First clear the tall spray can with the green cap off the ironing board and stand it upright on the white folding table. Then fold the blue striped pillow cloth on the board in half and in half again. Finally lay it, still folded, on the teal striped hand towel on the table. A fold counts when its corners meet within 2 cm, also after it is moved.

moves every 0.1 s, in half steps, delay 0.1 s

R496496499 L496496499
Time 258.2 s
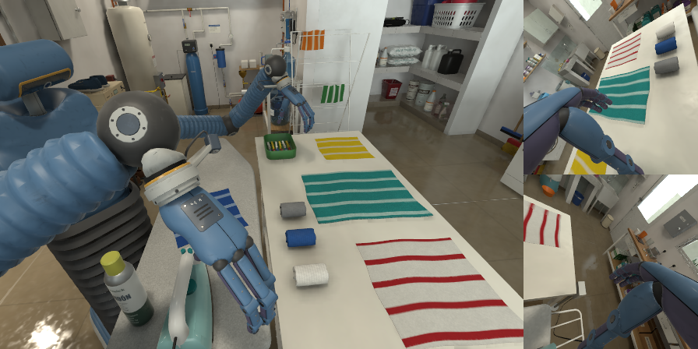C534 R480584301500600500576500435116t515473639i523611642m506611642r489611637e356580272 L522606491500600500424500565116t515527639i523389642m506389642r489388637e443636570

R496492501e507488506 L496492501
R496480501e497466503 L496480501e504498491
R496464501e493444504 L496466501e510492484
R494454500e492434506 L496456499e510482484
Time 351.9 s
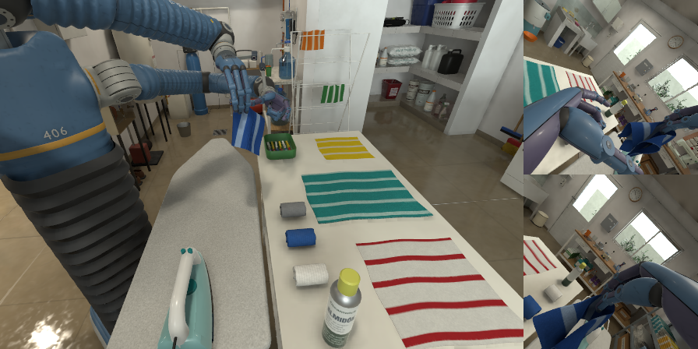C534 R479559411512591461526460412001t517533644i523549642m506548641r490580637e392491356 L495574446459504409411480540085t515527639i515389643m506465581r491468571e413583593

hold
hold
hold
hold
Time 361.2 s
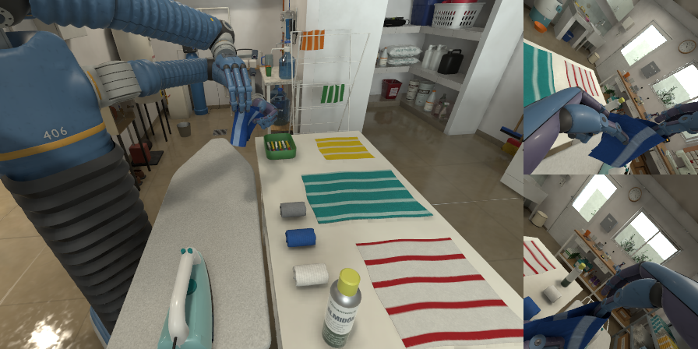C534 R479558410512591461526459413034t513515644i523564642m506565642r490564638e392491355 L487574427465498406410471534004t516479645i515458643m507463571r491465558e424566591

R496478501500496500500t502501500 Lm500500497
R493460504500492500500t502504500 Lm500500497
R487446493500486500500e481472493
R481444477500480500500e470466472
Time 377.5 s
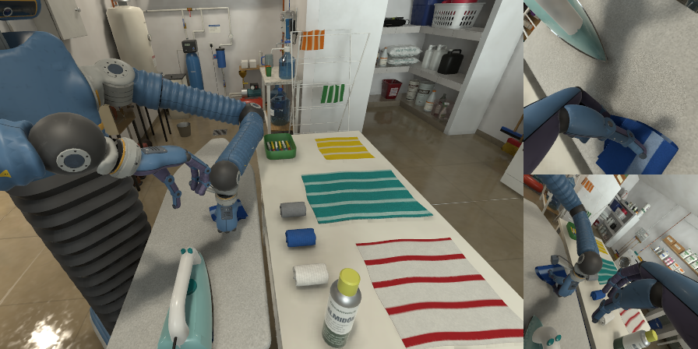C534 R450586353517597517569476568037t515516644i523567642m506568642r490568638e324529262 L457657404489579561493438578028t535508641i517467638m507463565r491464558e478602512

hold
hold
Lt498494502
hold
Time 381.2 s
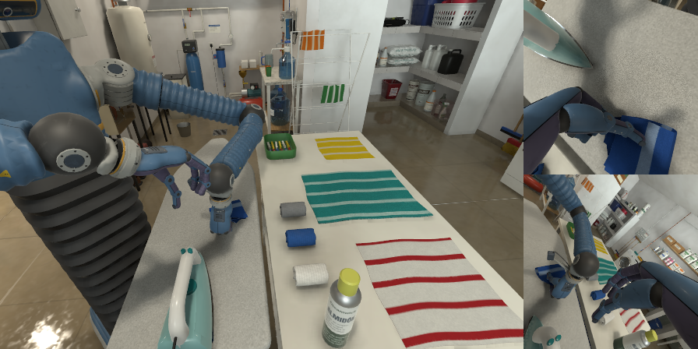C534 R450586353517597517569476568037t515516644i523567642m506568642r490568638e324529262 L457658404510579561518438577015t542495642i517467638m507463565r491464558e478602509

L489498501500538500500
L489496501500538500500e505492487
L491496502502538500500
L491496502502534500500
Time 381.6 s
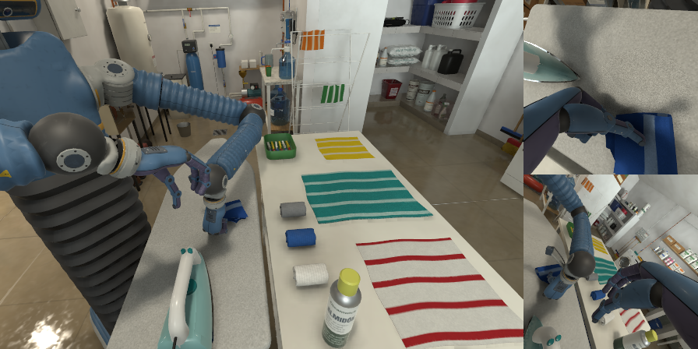C534 R450586353517597517569476568037t515516644i523567642m506568642r490568638e324529262 L456658404524579557536438570015t542495642i517467638m507463565r491464558e479601508

L493496502500522500500
hold
hold
hold
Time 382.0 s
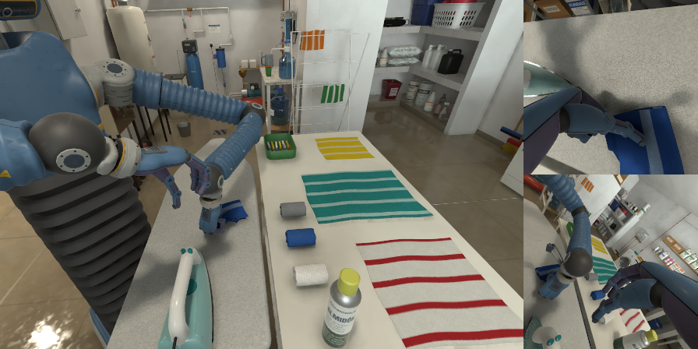C534 R450585353517597517569476568037t515516644i523567642m506568642r490568638e324529262 L456658404532578553545438564015t542495642i517467638m507463565r491464558e480600507

Lt502495500
hold
Lt501495500
Lt500494500
Lt500494500
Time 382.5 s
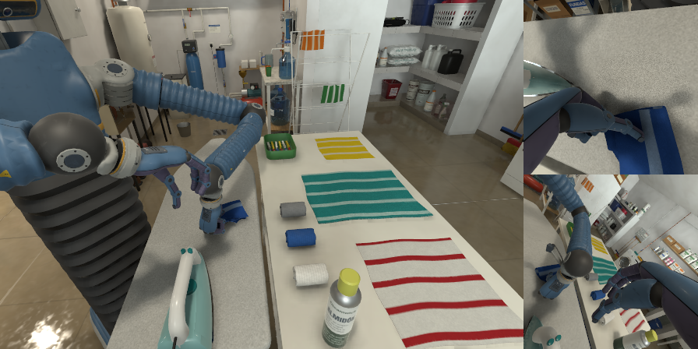C534 R450586353517597517569476568037t515516644i523567642m506568642r490568638e324529262 L456658404531578554545438564008t544488642i517467638m507463565r491464558e480600507

Lt500494500
Lt500496500
hold
hold
hold
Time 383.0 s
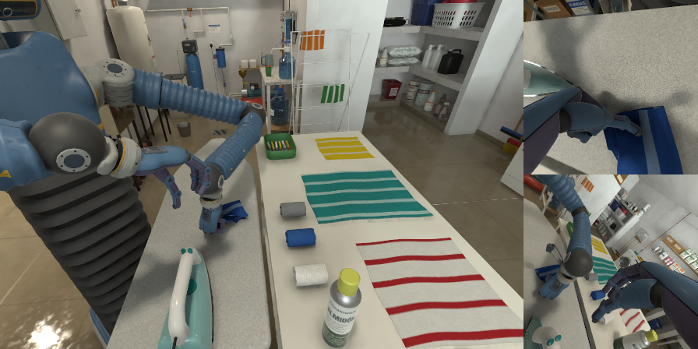C534 R450586353517597517569476568037t515516644i523567642m506568642r490568638e324529262 L456658404531578554545438564001t544481643i517467638m507463565r491464558e480600507

Lt496501501
hold
Lt496501501
Lt496501500
Lt496500500
Lt496500500
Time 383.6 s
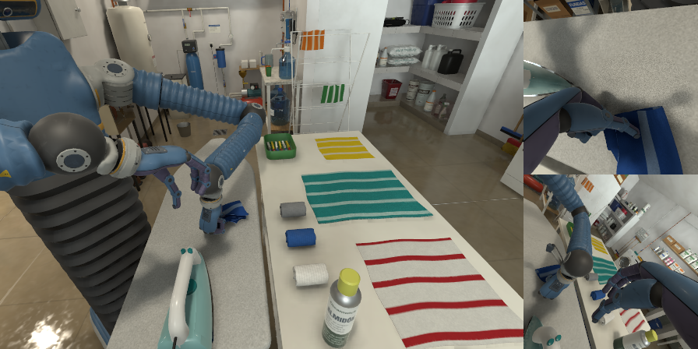C534 R450586353517597517569476568037t515516644i523567642m506568642r490568638e324529262 L456658404531578554545438564002t539482644i517467638m507463565r491464558e480600507

Lt496500500
Lt496500500
Lt496501501
hold
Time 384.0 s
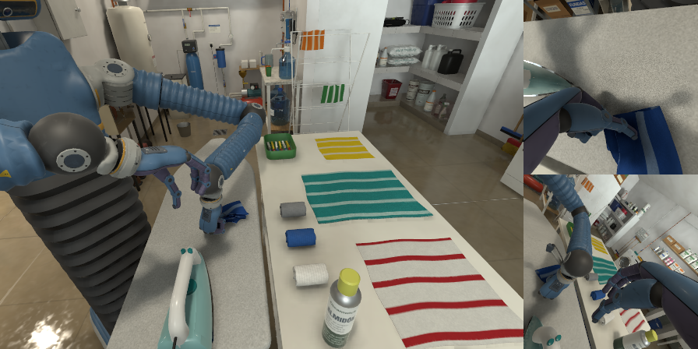C534 R450585353517597517569476568037t515516644i523567642m506568642r490568638e324529262 L456658404531578554545438564002t534481644i517466639m507463565r491464558e480600507

Lt496500500
Lt496499500
hold
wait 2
Lt498505500
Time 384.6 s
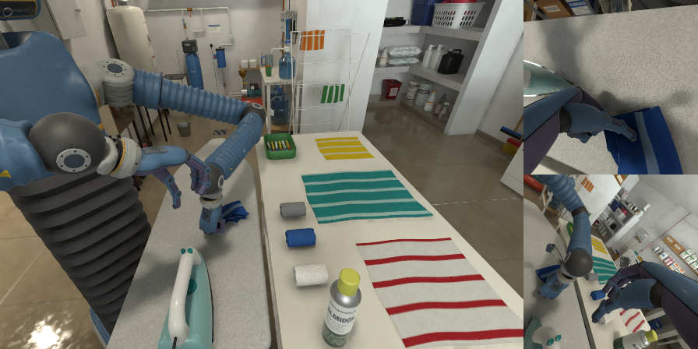C534 R450586353517597517569476568037t515516644i523567642m506568642r490568638e324529262 L456658404531578554545438564003t532482644i517466639m507463565r491464558e480600507

Lt499506500
hold
Lt500506500
Lt500506500
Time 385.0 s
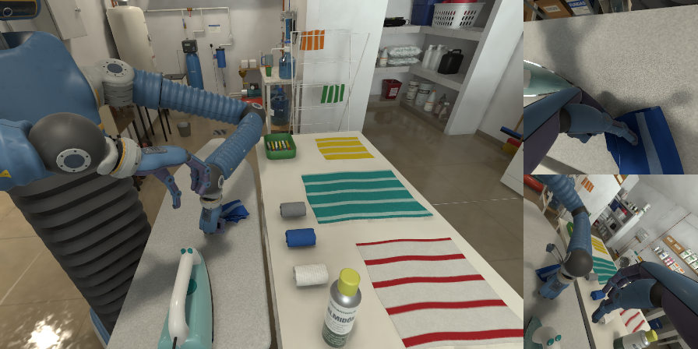C534 R450586353517597517569476568037t515516644i523567642m506568642r490568638e324529262 L456658404531578554545438564008t531488644i517467639m507463565r491464558e480600507

Lt500506499
Lt500507499
Lt500506499
Lt499506499
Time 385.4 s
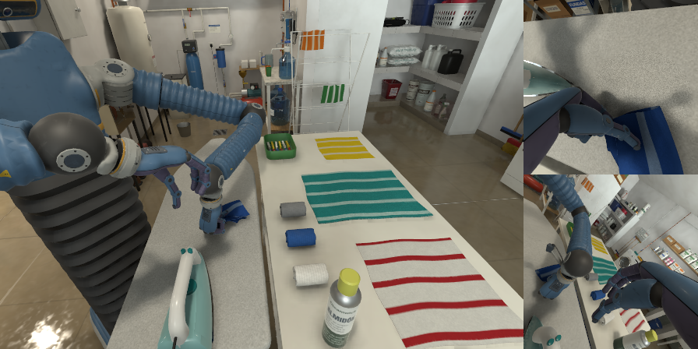C534 R450586353517597517569476568037t515516644i523567642m506568642r490568638e324529262 L456658404531578554545438564016t531496643i517467638m507463565r491464558e480600507

Lt499505499
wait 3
Lt504500500
hold
Lt504500499
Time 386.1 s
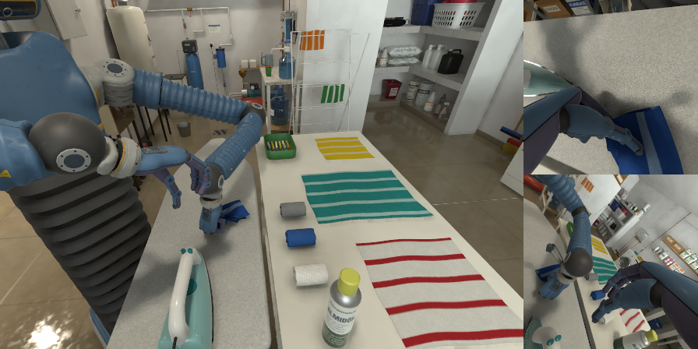C534 R450586353517597517569476568037t515516644i523567642m506568642r490568638e324529262 L456658404531578554545438564022t533502642i517467638m507463565r491464558e480600507

Lt504500499
Lt504500499
Lt504501499
Lt504501499
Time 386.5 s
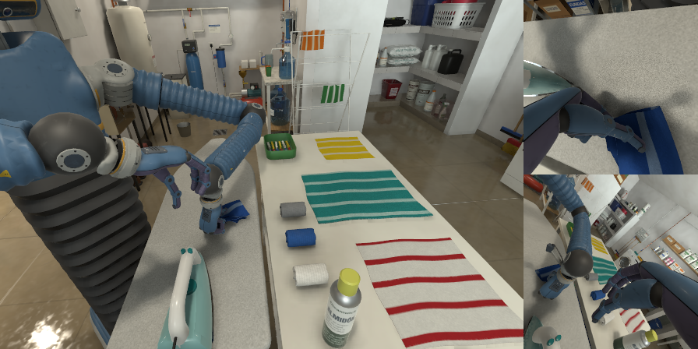C534 R450586353517597517569476568037t515516644i523567642m506568642r490568638e324529262 L456658404531578554545438564021t538501642i517467638m507463565r491464558e480600507

Lt504501499
Lt504501499
Lt504501499
Lt504501499
Lt504501499
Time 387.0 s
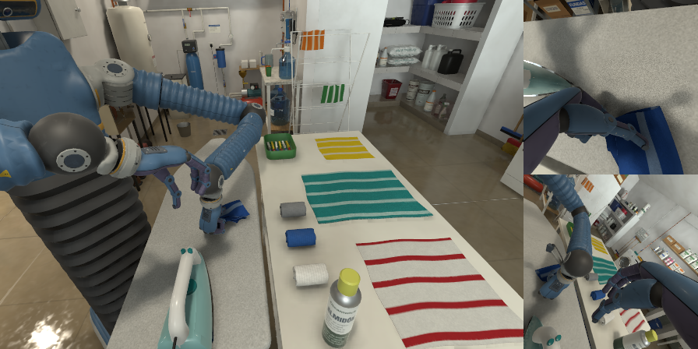C534 R450586353517597517569476568037t515516644i523567642m506568642r490568638e324529262 L456658404531578554545438564022t546502640i517467638m507463565r491464558e480600507

Lt504500499
L496498501500506500500t504500499
L493498504500518500500t504500499
L492496506500528500500t504500499
L492496506500530500500t504500499
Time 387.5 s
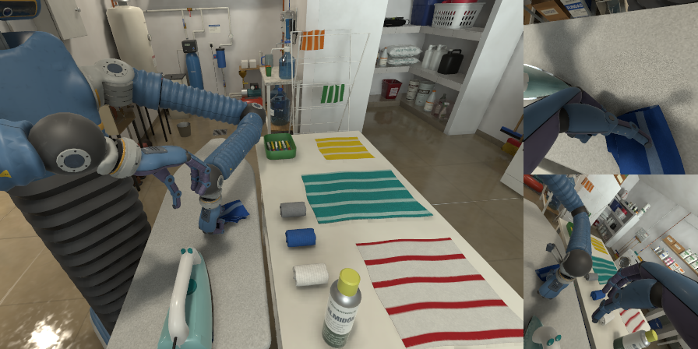C534 R450586353517597517569476568037t515516644i523567642m506568642r490568638e324529262 L456658405536578551550438560022t551502639i517467638m507463565r491464558e480600508

L492496506500530500500t504500499
L492498506500530500500t504500499
L492498506500530500500t504500499
L492498506500530500500t504500499
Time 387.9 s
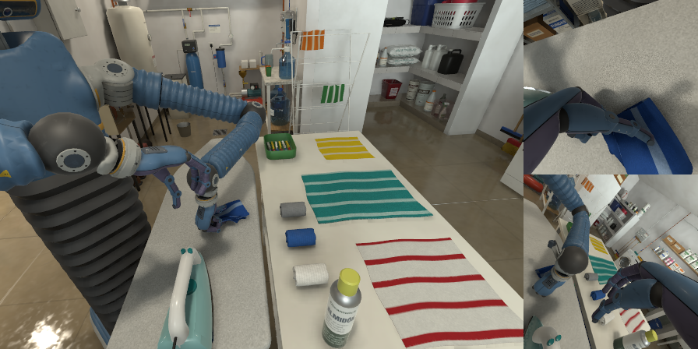C534 R450585353517597517569476568037t515516644i523567642m506568642r490568638e324529262 L455658405546579541563438548022t556502638i517467638m507463565r491464558e480599509

L494496509500530500500t504500498
L494496509500530498500t504500498
L494498509500530498500t504500498
L494498509502530500500
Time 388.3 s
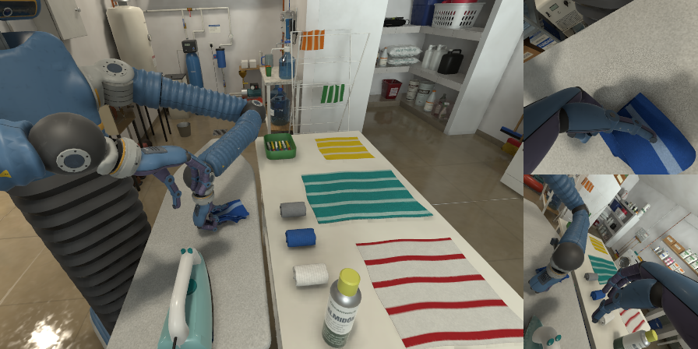C534 R450585353517597517569476568037t515516644i523567642m506568642r490568638e324529262 L455658406554578530571438533021t561501636i517467638m507463565r491464558e480598511

L494498507502522500500t502501499
L495496503500510500500
hold
L498496500500500500500
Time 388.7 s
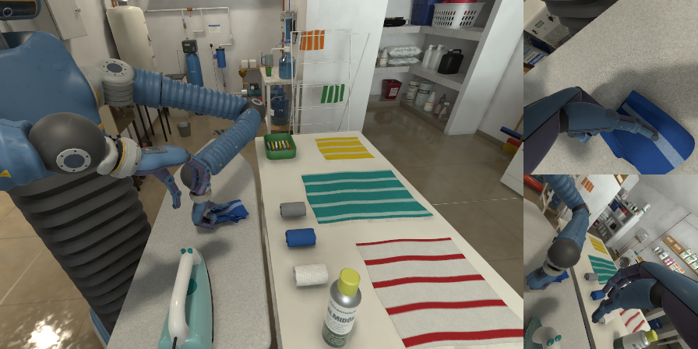C534 R450585353517597517569476568037t515516644i523567642m506568642r490568638e324529262 L454658407558578523575438523021t564501635i517467638m507463565r491464558e480597512

hold
hold
L495498505494500499500
L493496511488500497500
L493496513485500494500
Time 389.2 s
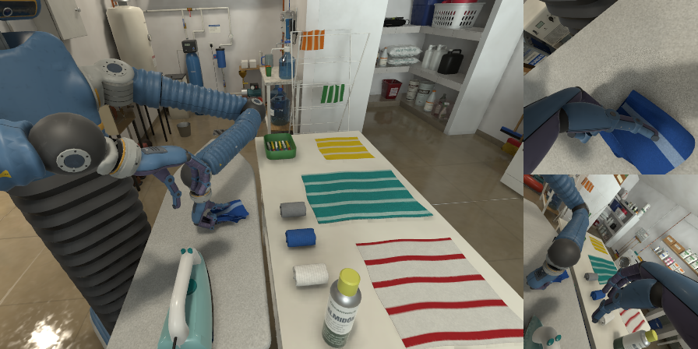C534 R450586353517597517569476568037t515516644i523567642m506568642r490568638e324529262 L454658408558579521575438524022t564502635i517467638m507463565r491464558e479596515

L495496513485500494500
L493496511484500496500
L493496511484500496500
hold
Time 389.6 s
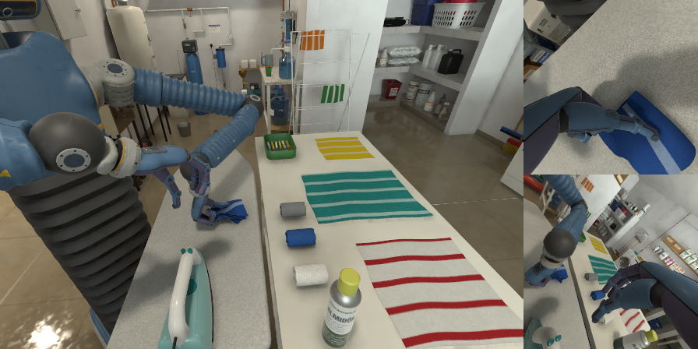C534 R450585353517597517569476568037t515516644i523567642m506568642r490568638e323529262 L454658409560579514573439531022t564502635i517467638m507463565r491464558e477595521

hold
hold
hold
Lt502494500
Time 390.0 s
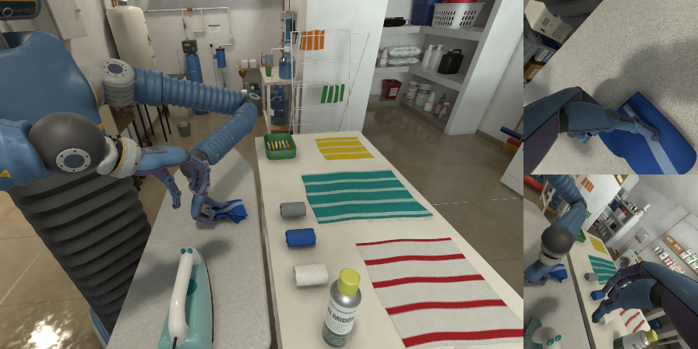C534 R450586353517597517569476568037t515516644i523567642m506568642r490568638e323529262 L453658410561578510572439533022t564502635i517467638m507463565r491464558e476595524

Lt501494500
Lt501494501
Lt500494501
Lt500494501
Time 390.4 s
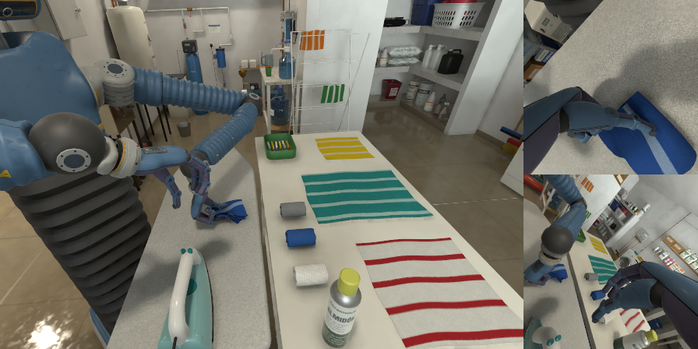C534 R450585353517597517569476568037t515516644i523567642m506568642r490568638e324529262 L453658410561578510572439533014t565495636i517467638m507463565r491464558e476595524

hold
Lt500495500
Lt500495500
Lt500495500
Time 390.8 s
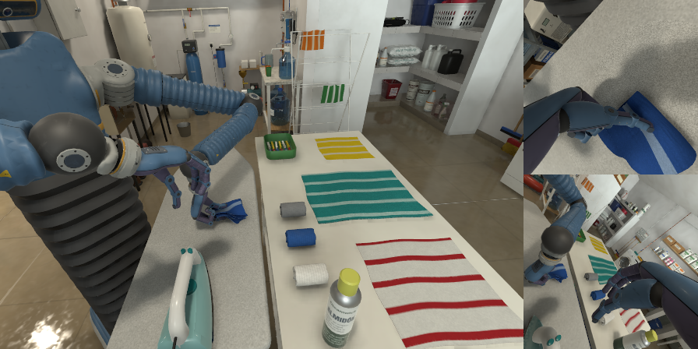C534 R450586353517597517569476568037t515516644i523567642m506568642r490568638e324529262 L453658410561578510572439533008t565488636i517467638m507463565r491464558e476595524

Lt500496500
hold
hold
L498498501498500500500
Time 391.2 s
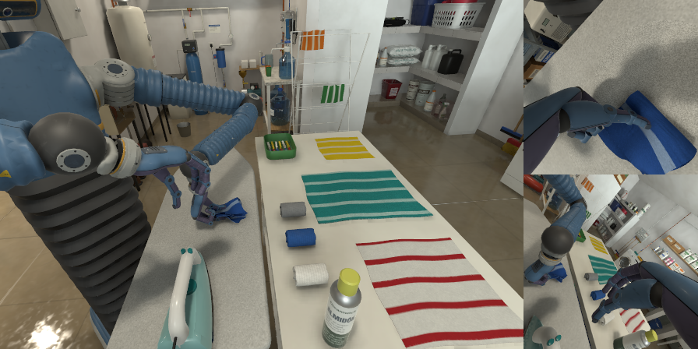C534 R450586353517597517569476568037t515516644i523567642m506568642r490568638e324529262 L453658410561578510572439533004t565484637i517467638m507463565r491464558e476595524

hold
hold
hold
Lt496501501
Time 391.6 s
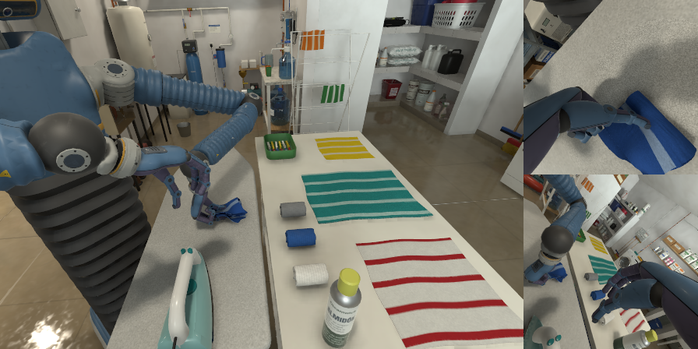C534 R450585353517597517569476568037t515516644i523567642m506568642r490568638e324529262 L453658410561578510572439533003t565484637i517467638m507463565r491464558e476594524

hold
hold
Lt496502501
hold
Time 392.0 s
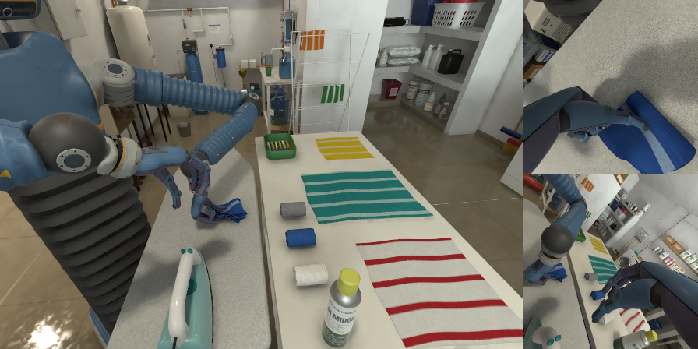C534 R450586353517597517569476568037t515516644i523567642m506568642r490568638e324529262 L453658410561578510572439533004t560484638i517467638m507463565r491464558e476594524

Lt496502501
Lt496501501
Lt496501501
Lt496501501
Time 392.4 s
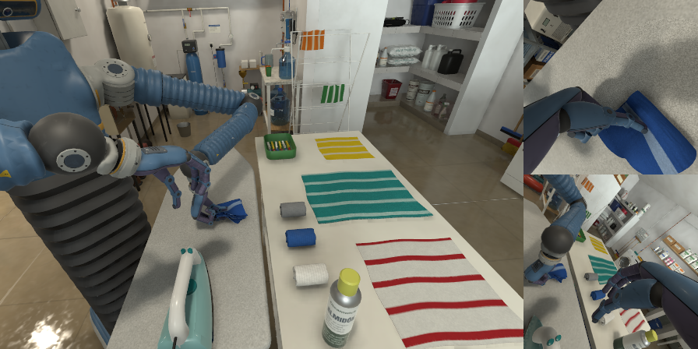C534 R450586353517597517569476568037t515516644i523567642m506568642r490568638e324529262 L453658410561578510572439533005t555485640i517467638m507463565r491464558e476594524

Lt496501501
hold
hold
L497496497510500502500
L499496498519500505500
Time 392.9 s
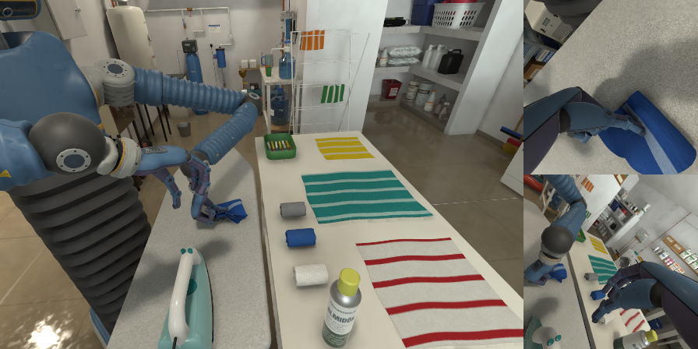C534 R450585353517597517569476568037t515516644i523567642m506568642r490568638e323529262 L453658410561578510572439533005t551486641i517467638m507463565r491464558e477595523

L499496496523500506500
L499498498521500505500
L497498497514500503500
L498496500506500501500
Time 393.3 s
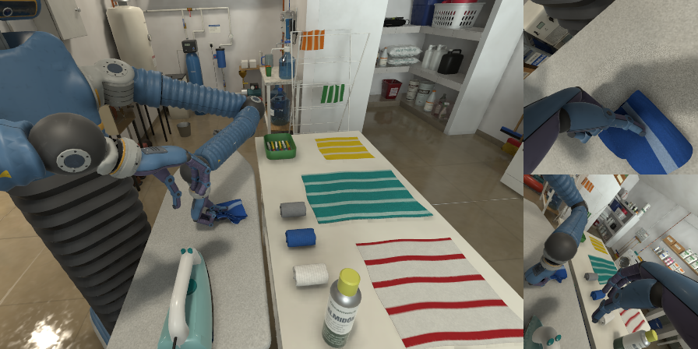C534 R450586353517597517569476568037t515516644i523567642m506568642r490568638e324529262 L453658410558579522575438523005t551486641i517467638m507463565r491464558e479597515

hold
hold
hold
Lt496506501
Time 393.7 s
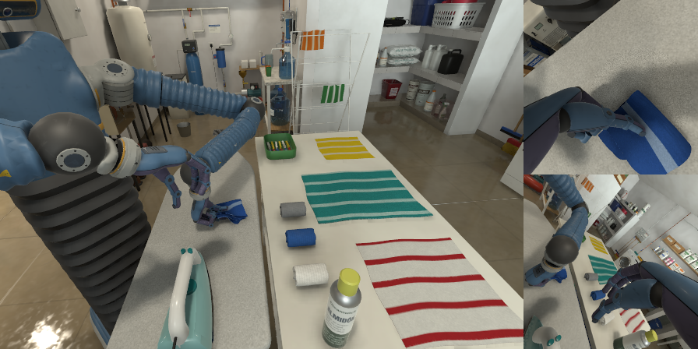C534 R450585353517597517569476568037t515516644i523567642m506568642r490568638e324529262 L453658410557579523575438523006t551486641i517467638m507463565r491464558e479596515

L496496499
Lt496506500
Lt496506500
Lt496506500
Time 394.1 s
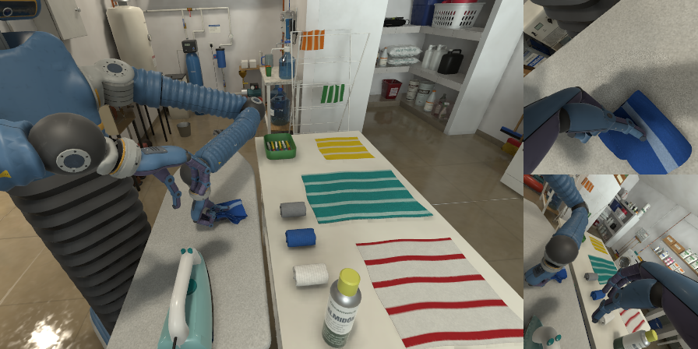C534 R450586353517597517569476568037t515516644i523567642m506568642r490568638e324529262 L453658410557579523575438523011t547491642i517467638m507463565r491464558e479597515

Lt496506500
Lt496506500
Lt496506499
Lt495506499
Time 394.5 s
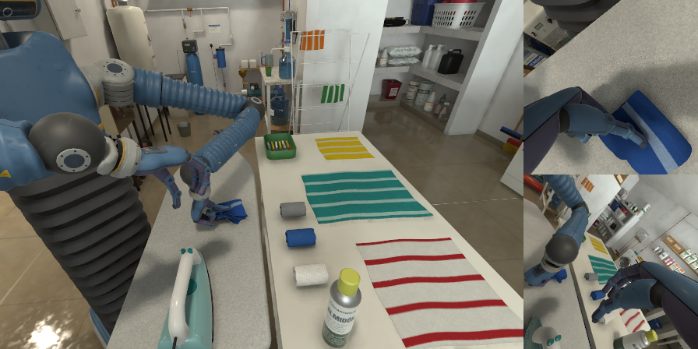C534 R450585353517597517569476568037t515516644i523567642m506568642r490568638e324529262 L453658410557579523575438523019t542499642i517467638m507463565r491464558e479597515

Lt495505499
Lt496503500
Lt496502500
Lt496501500
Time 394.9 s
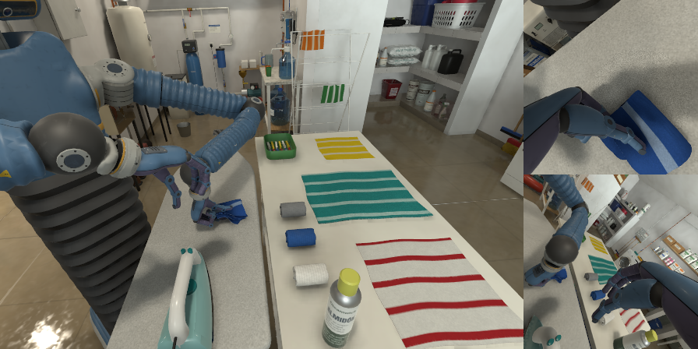C534 R450586353517597517569476568037t515516644i523567642m506568642r490568638e324529262 L453658410557579523575438523024t536504641i517467638m507463565r491464558e479597515

Lt496500500
Lt496500500
Lt496500500
Lt496501500
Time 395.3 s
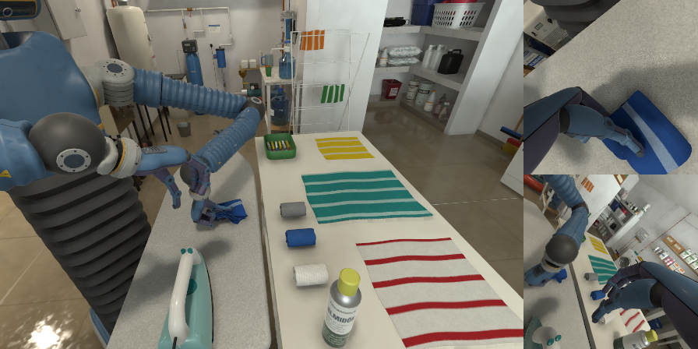C534 R450586353517597517569476568037t515516644i523567642m506568642r490568638e324529262 L453658410557579523575438523024t531504642i517467638m507463565r491464558e479597515

Lt496501500
Lt496500500
Lt496500500
Lt496500500
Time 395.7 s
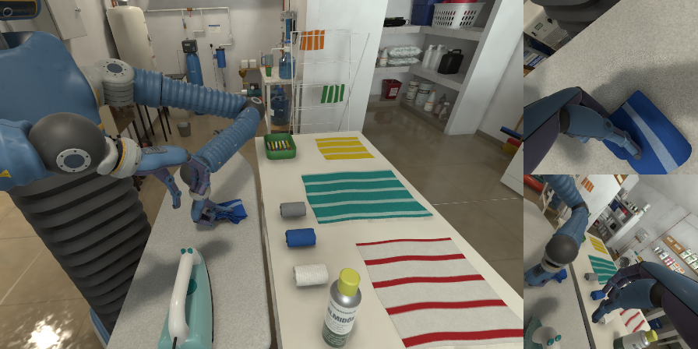C534 R450586353517597517569476568037t515516644i523567642m506568642r490568638e324529262 L453658410557579523575438523024t525505642i517467638m507463565r491464558e479597515

Lt496500500
Lt496500500
Lt497500500
hold
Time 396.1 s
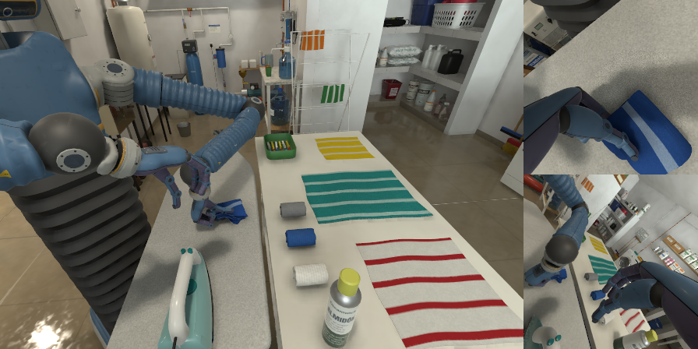C534 R450586353517597517569476568037t515516644i523567642m506568642r490568638e324529262 L453658410557579523575438523024t520504642i517467638m507463565r491464558e479597515

hold
L498494500502500492500
L496490499504500484500
L494488499505500481500
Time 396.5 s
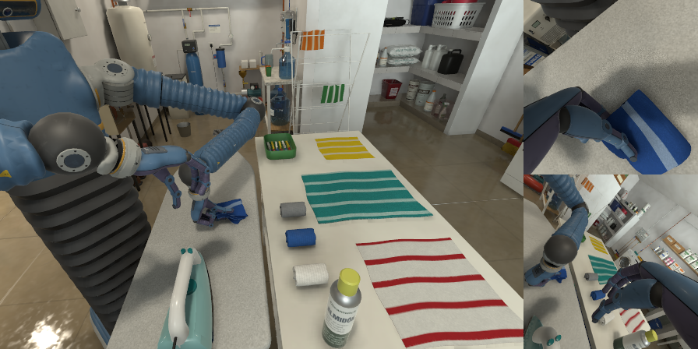C534 R450585353517597517569476568037t515516644i523567642m506568642r490568638e324529262 L453657410561575524572434522024t519504642i517467638m507463565r491464558e479597513

L494488499506500483500
L496490499505500489500
hold
L498496501
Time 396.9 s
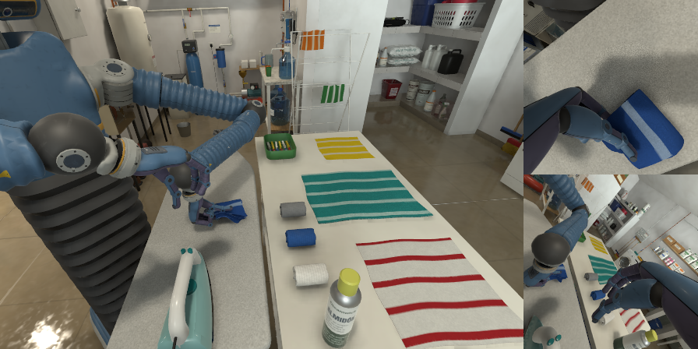C534 R450586353517597517569476568037t515516644i523567642m506568642r490568638e324529262 L453656410567569526566428520024t519504642i517467638m507463565r491464558e480598509

hold
hold
Lt497491501i500497500
Lt495491501
Lt495491501
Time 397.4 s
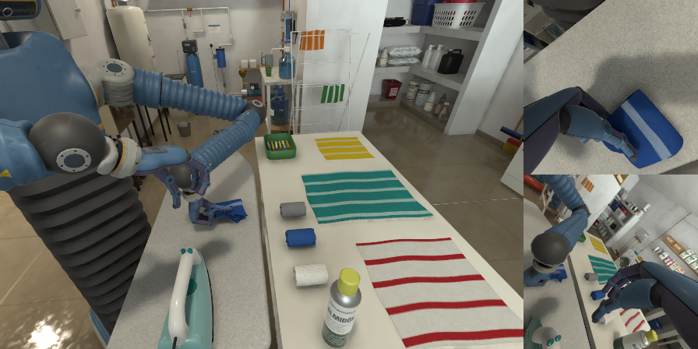C534 R450586353517597517569476568037t515516644i523567642m506568642r490568638e324529262 L453656410567569526566428520020t517499643i517466638m507463565r491464558e480598509

Lt497491501i500497501
Lt499491501
Lt500492501i500497501
Lt500492500i500497500
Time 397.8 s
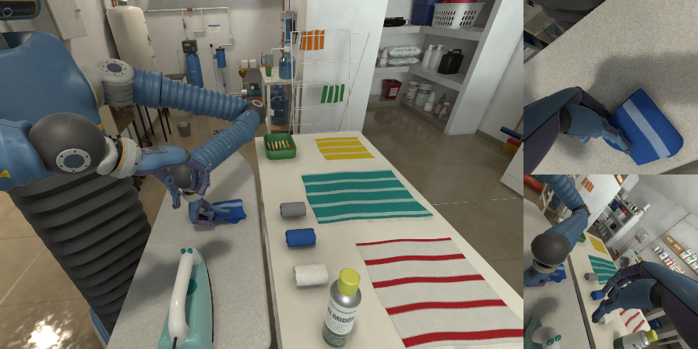C534 R450586353517597517569476568037t515516644i523567642m506568642r490568638e324529262 L453656410567569526566428520012t514489644i517462639m507462565r491464558e480598509

Lt500492500i500497500
Lt500492500i500497500
Lt501491500i501497500
hold
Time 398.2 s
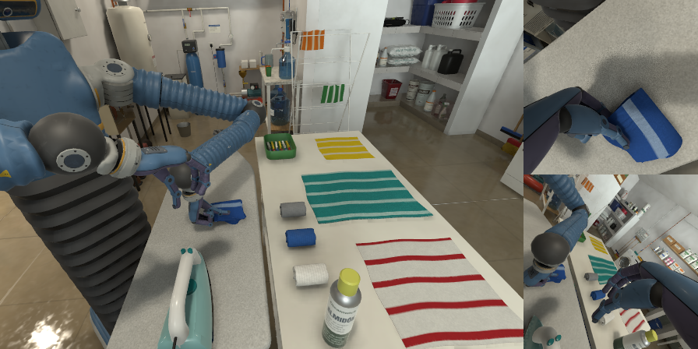C534 R450586353517597517569476568037t515516644i523567642m506568642r490568638e324529262 L453656410567569526566428520009t515484644i517457640m507461565r491464558e480598509

Lt500491500i501500499
Lt500491500
Li501503498
Lt500491500
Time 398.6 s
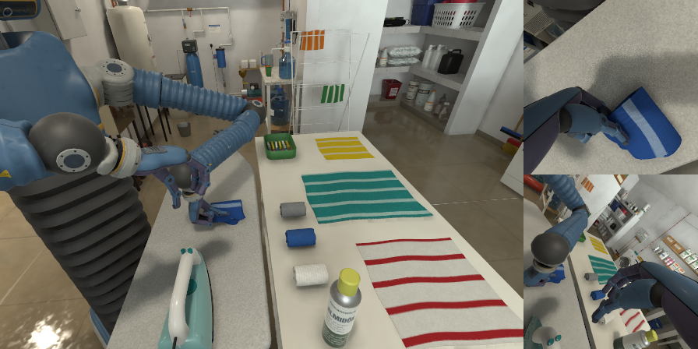C534 R450586353517597517569476568037t515516644i523567642m506568642r490568638e324529262 L453656410567569526566428520005t516478645i519454640m507461565r491464558e480598509

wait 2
Lt499492499
hold
Lt500491499
Lt500491499
hold
Lt499492499i500506497
